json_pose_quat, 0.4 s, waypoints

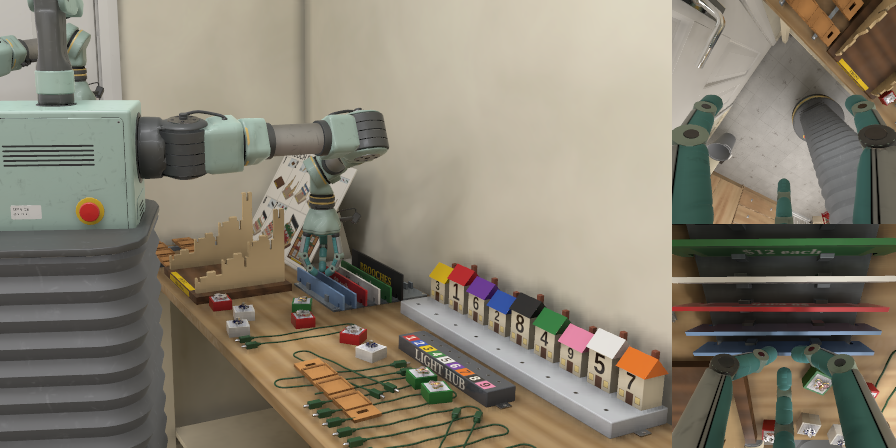R 421 -504 64, 0 0 -100, -98 18 0, 20, tips 0 -18 147, 16 9 146, -15 9 146. L 615 70 340, 0 0 -100, 0 -100 0, 142, tips 0 82 147, 71 -41 147, -71 -41 147. Base. Camera -1553 -318 666, 96 -11 -24, -11 -99 1
{"right": {"position": [0.421, -0.504, 0.064], "rotation": [0.002, -0.642, 0.767, 0.000], "gripper": 0.020, "thumb": [0.000, -0.018, 0.147], "index": [0.016, 0.009, 0.146], "middle": [-0.015, 0.009, 0.146]}, "left": {"position": [0.615, 0.070, 0.340], "rotation": [0.001, -1.000, 0.000, 0.001], "gripper": 0.142, "thumb": [0.000, 0.082, 0.147], "index": [0.071, -0.041, 0.147], "middle": [-0.071, -0.041, 0.147]}, "base": [0.000, 0.000, 0.000]}

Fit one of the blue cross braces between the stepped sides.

{"right": {"position": [0.421, -0.503, 0.034], "rotation": [0.001, -0.645, 0.764, 0.002], "gripper": 0.021, "index": [0.016, 0.009, 0.147]}}
